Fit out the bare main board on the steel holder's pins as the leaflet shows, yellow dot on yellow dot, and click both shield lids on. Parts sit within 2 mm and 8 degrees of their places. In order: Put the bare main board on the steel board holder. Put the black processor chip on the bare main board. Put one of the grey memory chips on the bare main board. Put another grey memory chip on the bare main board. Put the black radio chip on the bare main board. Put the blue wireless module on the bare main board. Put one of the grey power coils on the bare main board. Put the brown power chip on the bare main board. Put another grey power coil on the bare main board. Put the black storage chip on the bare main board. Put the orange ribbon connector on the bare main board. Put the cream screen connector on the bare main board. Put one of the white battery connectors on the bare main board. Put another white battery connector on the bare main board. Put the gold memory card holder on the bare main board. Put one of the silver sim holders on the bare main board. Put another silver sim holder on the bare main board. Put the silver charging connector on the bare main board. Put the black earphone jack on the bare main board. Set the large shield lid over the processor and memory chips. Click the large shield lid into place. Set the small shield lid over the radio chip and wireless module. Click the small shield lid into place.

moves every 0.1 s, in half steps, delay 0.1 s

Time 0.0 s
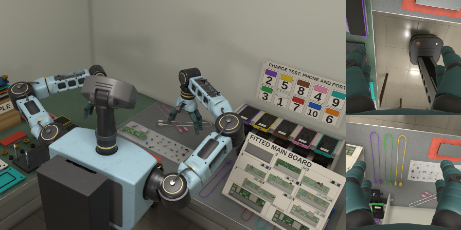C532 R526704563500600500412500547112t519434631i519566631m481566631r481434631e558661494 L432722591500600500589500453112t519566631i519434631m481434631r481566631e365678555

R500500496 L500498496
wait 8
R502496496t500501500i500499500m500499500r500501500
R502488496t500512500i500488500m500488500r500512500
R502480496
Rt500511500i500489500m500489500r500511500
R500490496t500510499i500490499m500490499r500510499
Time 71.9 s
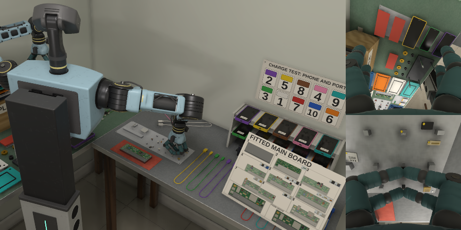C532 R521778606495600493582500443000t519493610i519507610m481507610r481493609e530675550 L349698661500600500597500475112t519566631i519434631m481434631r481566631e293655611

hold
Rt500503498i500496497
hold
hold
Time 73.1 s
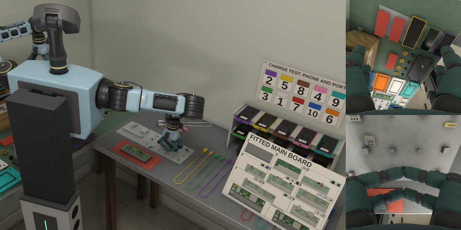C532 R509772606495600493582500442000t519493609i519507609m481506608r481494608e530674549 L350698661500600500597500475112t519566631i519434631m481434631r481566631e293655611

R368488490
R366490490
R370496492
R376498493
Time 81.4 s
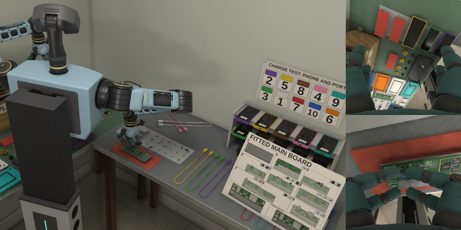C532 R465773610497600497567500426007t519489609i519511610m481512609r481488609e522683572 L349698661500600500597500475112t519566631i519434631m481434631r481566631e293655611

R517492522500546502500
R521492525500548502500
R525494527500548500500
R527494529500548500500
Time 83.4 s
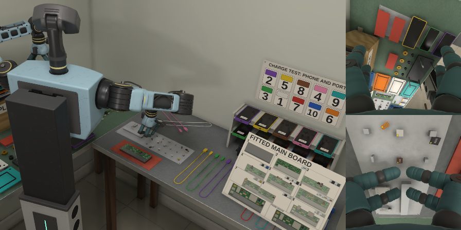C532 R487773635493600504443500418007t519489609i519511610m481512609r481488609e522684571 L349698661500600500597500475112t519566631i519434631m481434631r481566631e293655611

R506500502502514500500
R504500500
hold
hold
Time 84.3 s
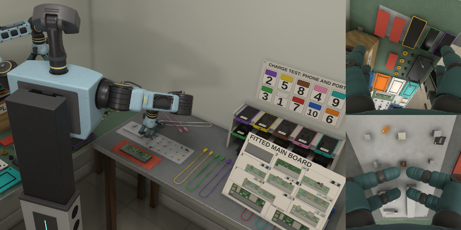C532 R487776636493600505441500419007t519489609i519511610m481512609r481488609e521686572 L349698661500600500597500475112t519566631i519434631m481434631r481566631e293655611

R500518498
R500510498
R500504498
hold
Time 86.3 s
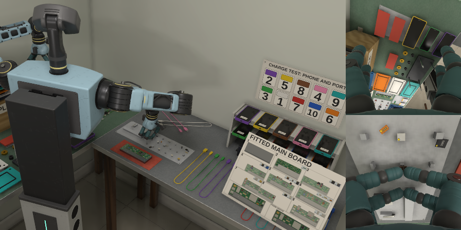C532 R486775635493600505442500418000t519492609i519508609m481507609r481493609e522684571 L349698661500600500597500475112t519566631i519434631m481434631r481566631e293655611

R444474436
R430480424
R428486420
R430492424
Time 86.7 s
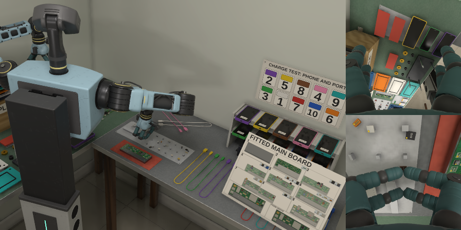C532 R477771625493600506442501418000t519492609i519508609m481507609r481493609e524684567 L349698661500600500597500475112t519566631i519434631m481434631r481566631e293655611

R442498436
R453502449
R469504465
R481504477
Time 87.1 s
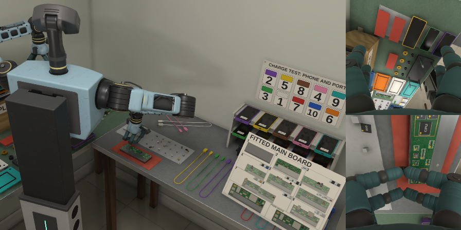C532 R467771614494600505442501418000t519492609i519508609m481507609r481493609e524685566 L349698661500600500597500475112t519566631i519434631m481434631r481566631e293655611

R490502488
hold
R498500496
hold
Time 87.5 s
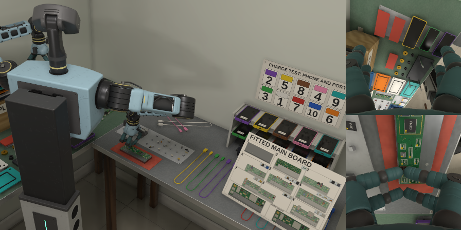C532 R466772613493600505442500418000t519492609i519508609m481507609r481493609e524686566 L349698661500600500597500475112t519566631i519434631m481434631r481566631e293655611

hold
hold
R500510498
R498520498
R498526498
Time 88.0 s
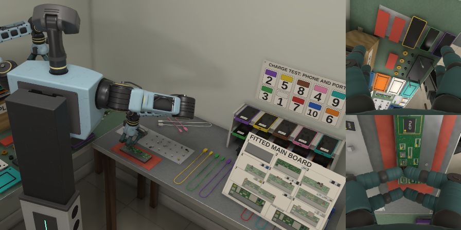C532 R465773612493600505442500418000t519492609i519508609m481507609r481493609e523686566 L349698661500600500597500475112t519566631i519434631m481434631r481566631e293655611

R498524498
R500518498e496502508
R500512498
Ri500499500
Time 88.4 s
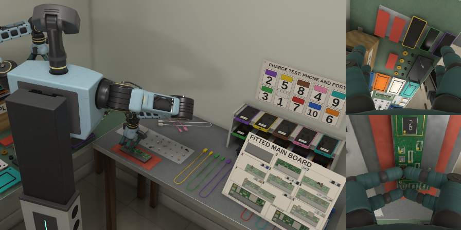C532 R465777612493600505442500418000t519492609i519508609m481507609r481493609e522687567 L349698661500600500597500475112t519566631i519434631m481434631r481566631e293655611

Rt500499500i500501500m500501500r500499500
Rt500498500i500502500m500502500r500498500
hold
Rt500499500
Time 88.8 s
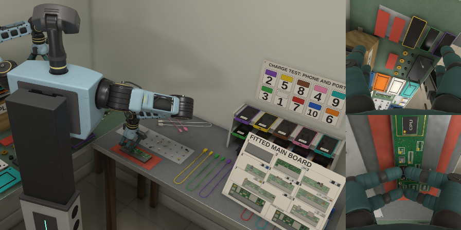C532 R465777613493600505442500418004t519490609i519510609m481509609r481491609e522687567 L349698661500600500597500475112t519566631i519434631m481434631r481566631e293655611

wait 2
R500494498
R502488498
R512482500
R526480503
R554480507
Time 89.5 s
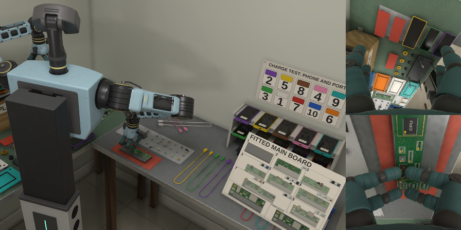C532 R466775613493600505442500418004t519490609i519510609m481509609r481491609e523686566 L349698661500600500597500475112t519566631i519434631m481434631r481566631e293655611

R578482510
R604484515500502500500
R620488517
R628492517
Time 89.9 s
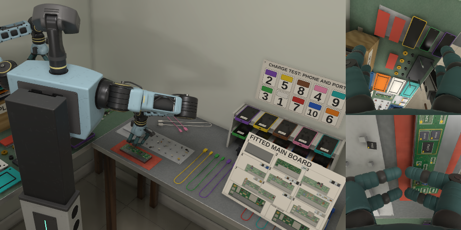C532 R479772615493600505442500418004t519490609i519510609m481509609r481491609e527681559 L349698661500600500597500475112t519566631i519434631m481434631r481566631e293655611

R630496518500502500500
R632498518
R632500520
R628502517
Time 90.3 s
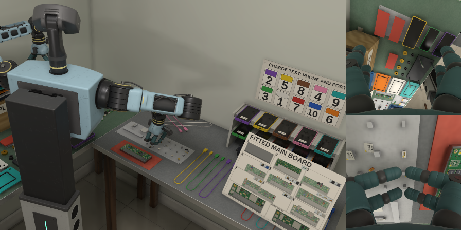C532 R501771618492600505441499419004t519490609i519510609m481509609r481491609e529678553 L349698661500600500597500475112t519566631i519434631m481434631r481566631e293655611

R618504517500502500500
R600504515e500494508
R580504510
R556504508
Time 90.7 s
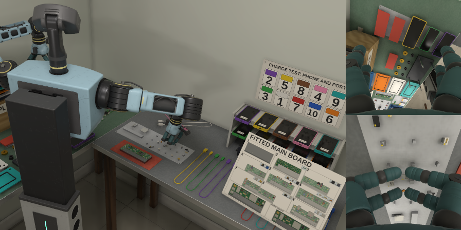C532 R521772621492600505441499419004t519490609i519510609m481509609r481491609e529677553 L350698661500600500597500475112t519566631i519434631m481434631r481566631e293655611

R536502503
hold
hold
hold
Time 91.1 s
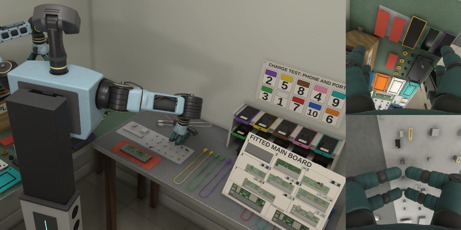C532 R527773622492600505441499420004t519490609i519510609m481509609r481491609e529678554 L349698661500600500597500475112t519566631i519434631m481434631r481566631e293655611

hold
hold
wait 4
R498508498500496498500
R496518498500494498500
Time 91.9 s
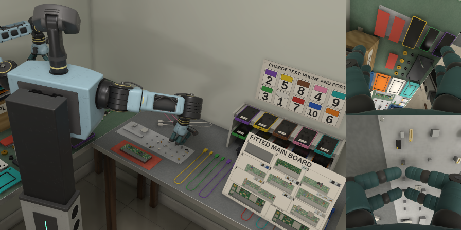C532 R527773622492600505441499419004t519490609i519510609m481509609r481491609e529678554 L349698661500600500597500475112t519566631i519434631m481434631r481566631e293655611

R496524498500494498500
R498522498
R498516498502498500500
R498512498
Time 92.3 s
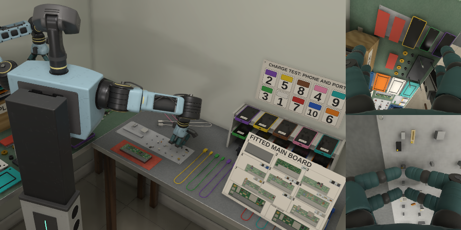C532 R526777622493600505443500418004t519490609i519510609m481509609r481491609e528679555 L349698661500600500597500475112t519566631i519434631m481434631r481566631e293655611

R500506498
hold
hold
Rt500505500i500495500m500495500r500505500
hold
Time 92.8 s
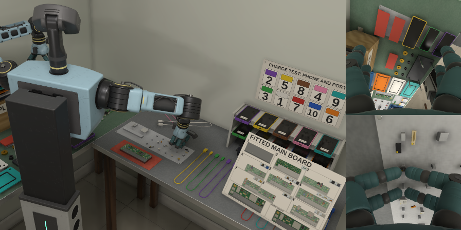C532 R526778622493600505443500418004t519490609i519510609m481509609r481491609e528680556 L349698661500600500597500475112t519566631i519434631m481434631r481566631e293655611

Rt500505500i500495500
Rt500500499i500498498m500499499r500501499
Rt500501498i500497497m500498497r500502497
hold
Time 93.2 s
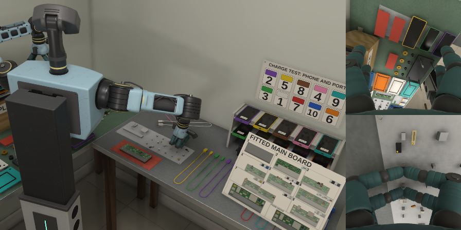C532 R526778622493600505443500418000t519493610i519507610m481507609r481493610e528680556 L349698661500600500597500475112t519566631i519434631m481434631r481566631e293655611

Rt500503499i500496498m500496498r500504498
Rt500503499i500496498
hold
R498496498t500503498
R500492498
R494486498
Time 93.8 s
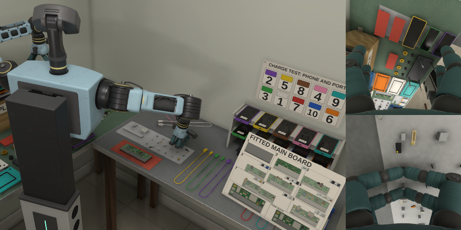C532 R526778622493600505443500418000t519493609i519507610m481506609r481494609e528679555 L349698661500600500597500475112t519566631i519434631m481434631r481566631e293655611

R486480496
R466476491
R444476484
R419478480
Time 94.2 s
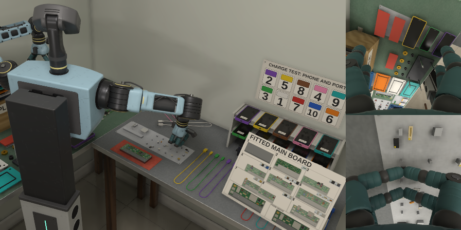C532 R523774621493600505443501418000t519493609i519507610m481506609r481494609e529678553 L350698661500600500597500475112t519566631i519434631m481434631r481566631e293655611

R399482475
R385484473
R379488471
R375492469
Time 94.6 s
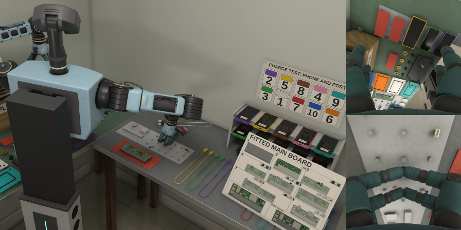C532 R507771618494600505443501418000t519493609i519507610m481506609r481494609e529677552 L349698661500600500597500475112t519566631i519434631m481434631r481566631e293655611

R375494469
R379496469498502502500e491514532
R385498473
R399502475
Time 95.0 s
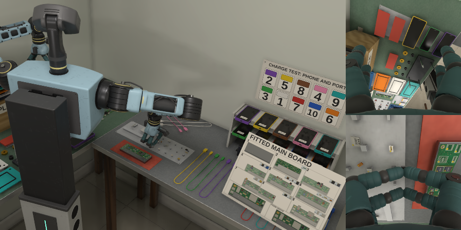C532 R486771613493600505443500418000t519494609i519507610m481506609r481494609e528680556 L349698661500600500597500475112t519566631i519434631m481434631r481566631e293655611

R417504480
R438504484
R458502489
R476502491
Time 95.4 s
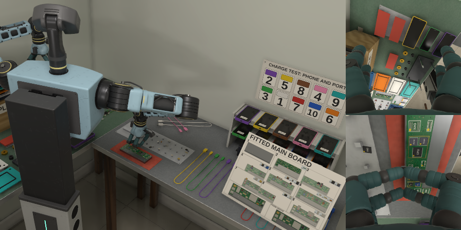C532 R472771610493600505443500418000t519494609i519507610m481506609r481494609e526683561 L349698661500600500597500475112t519566631i519434631m481434631r481566631e293655611

hold
hold
hold
hold
hold
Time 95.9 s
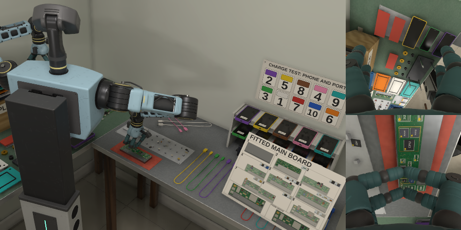C532 R470772609493600505443500418000t519494609i519507610m481506609r481494609e526684561 L349698661500600500597500475112t519566631i519434631m481434631r481566631e293655611

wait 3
R502508498
R502516498
R502522498t500502499i500495497
R500522498
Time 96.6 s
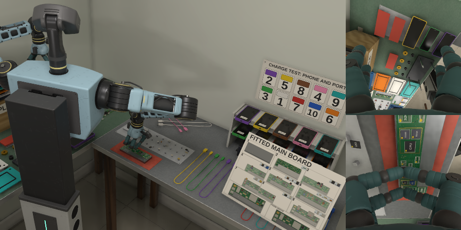C532 R471774609493600505443500418000t519493609i519507610m481506609r481494609e526684561 L349698661500600500597500475112t519566631i519434631m481434631r481566631e293655611

R500516498
R500512498502500500500i500496497m500497498r500503498
Rt500501499i500499499m500499499r500501499
R500502498t500499500i500501500m500501500r500499500
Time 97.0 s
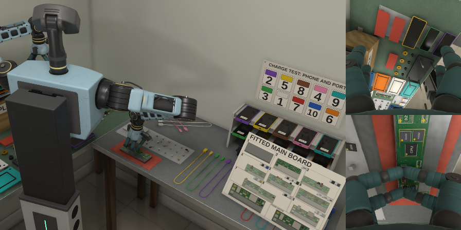C532 R471776609493600505443500418000t519493610i519507610m481506609r481494609e525685562 L349698661500600500597500475112t519566631i519434631m481434631r481566631e293655611

Rt500497500i500503500m500504500r500496500
Rm500503500r500497500
hold
hold
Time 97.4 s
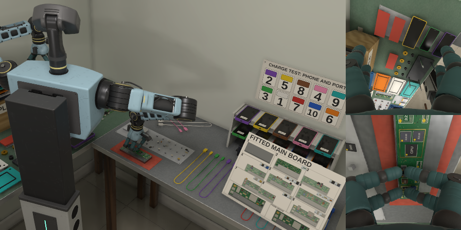C532 R471776609493600505443500418003t519490610i519510610m481509609r481490610e525685562 L349698661500600500597500475112t519566631i519434631m481434631r481566631e293655611

hold
R500494498
R500488498t500498500i500502500m500502500r500498500
R502484498500496500500
R502484500500492500500i500501499
R504486500500482500500
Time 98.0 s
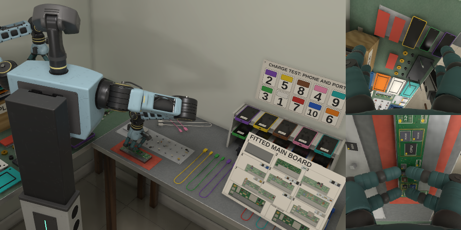C532 R471775609493600505444500417006t519489610i519511610m481511609r481489610e526685561 L349698661500600500597500475112t519566631i519434631m481434631r481566631e293655611

R504490500500474500500
R506492498500464500500
R508494500500460500500
R510494500500456500500e502486506
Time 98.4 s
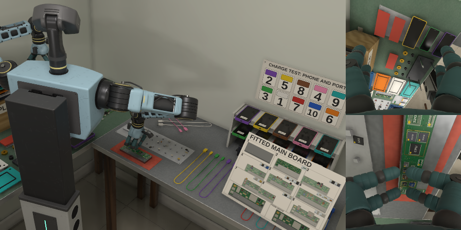C532 R472773609492600504457500410007t519488610i519511609m481511609r481488610e526683561 L349698661500600500597500475112t519566631i519434631m481434631r481566631e293655611

R514494502500456500500
R516496502500454500500
R518498504500454500500
R518500504500456500500
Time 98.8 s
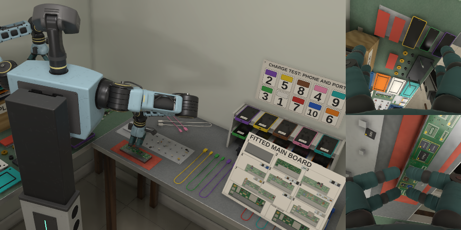C532 R474772610491600501482500402007t519488610i519511609m481511609r481488610e526681561 L349698661500600500597500475112t519566631i519434631m481434631r481566631e293655611

R520500505500456500500
R520500505500456500500
R522502505500454500500
R522504507500454500500
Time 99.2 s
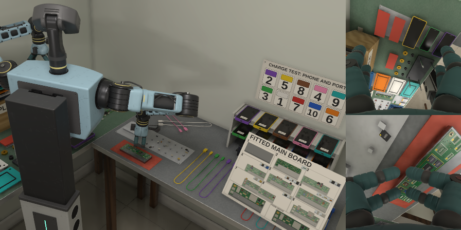C532 R477772611491600499508500400007t519488610i519511609m481511609r481488610e527680562 L349698661500600500597500475112t519566631i519434631m481434631r481566631e293655611

R522504507502456500500
R522504507502456500500
R522504505502456500500
R522506505500454500500
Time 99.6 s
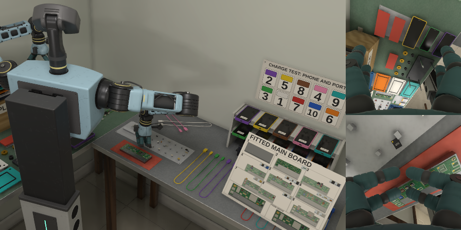C532 R481773612491600497534500406007t519488610i519511609m481511609r481488610e527680562 L349698661500600500597500475112t519566631i519434631m481434631r481566631e293655611

R522506505500456500500
R520506505500456498500
R518506502500460498500e498494512
R514504500500464500500
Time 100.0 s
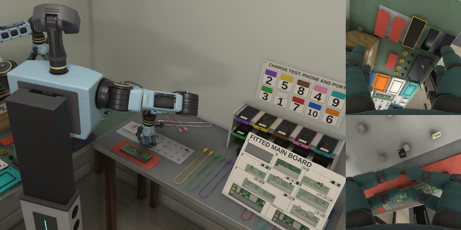C532 R484774613493600495557500418007t519488610i519511609m481511609r481488610e526680563 L349698661500600500597500475112t519566631i519434631m481434631r481566631e293655611

R510504500500472500500
R506502500500480500500
R504502498500488500500
hold
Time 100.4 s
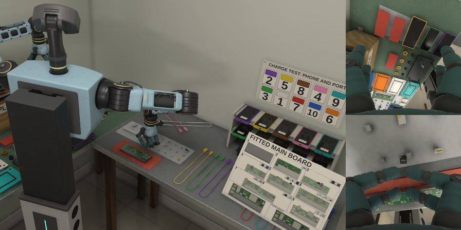C532 R486775614494600493570500428007t519488610i519511609m481511609r481488610e526679564 L349698661500600500597500475112t519566631i519434631m481434631r481566631e293655611

hold
hold
R500498498502498500500t500498499i500502500m500502499r500498499
R500498498502496500500
R500498498500492500500m500502500
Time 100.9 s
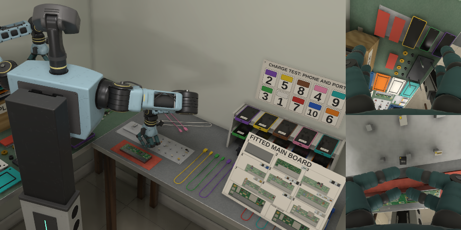C532 R486775614494600494571500430008t519488609i519512609m481512609r481488609e526679563 L349698661500600500597500475112t519566631i519434631m481434631r481566631e293655611

R500498496500486500500
R502500496500478500500
R504500496500470500500
R504498496500464500500
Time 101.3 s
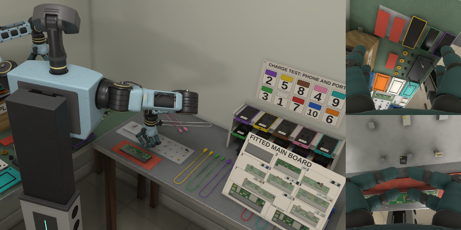C532 R487775613494600493577500437010t519486609i519513609m481513609r481487609e526679564 L349698661500600500597500475112t519566631i519434631m481434631r481566631e293655611

R506498494500460500500
R506498494500456500500
R506500494500454500500
R506498496500454500500
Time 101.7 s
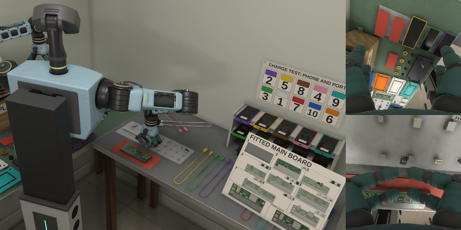C532 R488775613496600492590500457010t519486609i519513609m481513609r481487609e526679564 L349698661500600500597500475112t519566631i519434631m481434631r481566631e293655611

R506498498500454500500
R508498498500454500500
R508500498502454500500
R508500498502456500500
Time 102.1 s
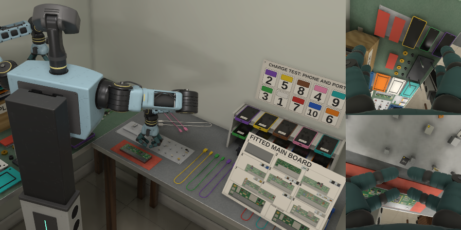C532 R489775613498600491598500483010t519486609i519513609m481513609r481487609e526678564 L349698661500600500597500475112t519566631i519434631m481434631r481566631e293655611

R508500498500456500500
R506500498500454498500e498494510
R506500500500454498500
R506498500500454500500
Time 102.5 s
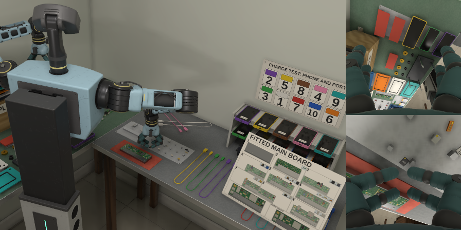C532 R490775613501600491600500509010t519486609i519513609m481513609r481487609e526678565 L349698661500600500597500475112t519566631i519434631m481434631r481566631e293655611

R508498502500456500500
R508500502500456500500
R508500502500454500500
R506500502500454500500
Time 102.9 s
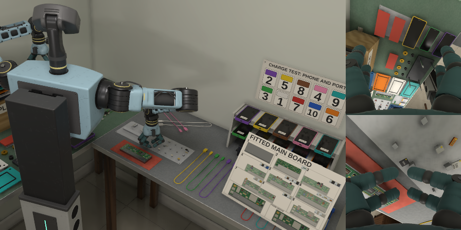C532 R492775613503600492594500535010t519486609i519513609m481513609r481487609e526677566 L349698661500600500597500475112t519566631i519434631m481434631r481566631e293655611

R506498502500454500500
R506500502502456500500
R506500502502458500500
R504500502500464500500
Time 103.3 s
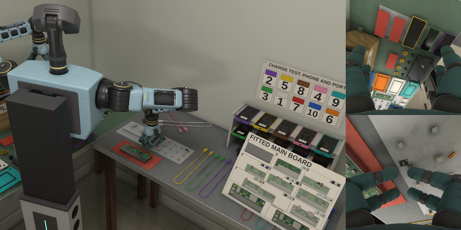C532 R493775614505600493581500558010t519486609i519513609m481513609r481487609e526677566 L349698661500600500597500475112t519566631i519434631m481434631r481566631e293655611

R504498502500472500500
R502498500500480500500
R502500500500488500500
hold
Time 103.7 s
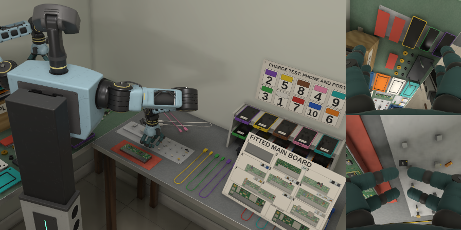C532 R493775615506600494571500571010t519486609i519513609m481513609r481487609e526677566 L349698661500600500597500475112t519566631i519434631m481434631r481566631e293655611

R500500498500498500500
hold
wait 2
R500512498
R500524500e492506518
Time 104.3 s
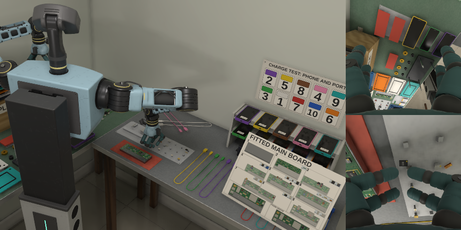C532 R493775615506600494569500572010t519486609i519513609m481513609r481487609e526677566 L349698661500600500597500475112t519566631i519434631m481434631r481566631e293655611

R500530500
R500526498
R500518498
R500510496
